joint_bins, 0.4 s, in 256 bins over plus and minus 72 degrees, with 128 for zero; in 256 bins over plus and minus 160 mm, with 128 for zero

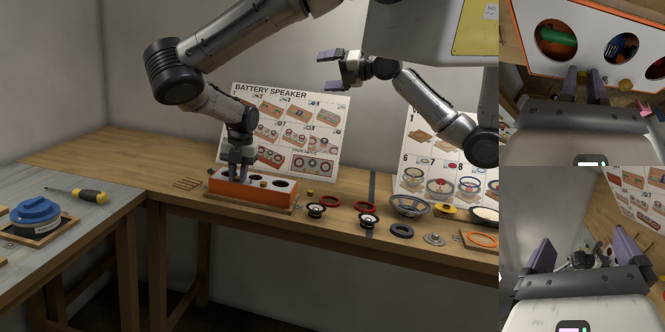R joints -8 11 -23 137 12 -47 -124, 410 -71 362, 83 52 -21, 12 -54 -83, 94. L joints 45 42 -89 97 51 -66 -163, 404 210 74, 0 0 -100, -73 -69 0, 20. Torso joints 550. Base. Camera -474 742 519, 78 -50 -37, -52 -85 7

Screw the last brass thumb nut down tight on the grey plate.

128 128 128 128 128 128 128 255 128 128 128 128 128 128 128 95 128 128 128 128
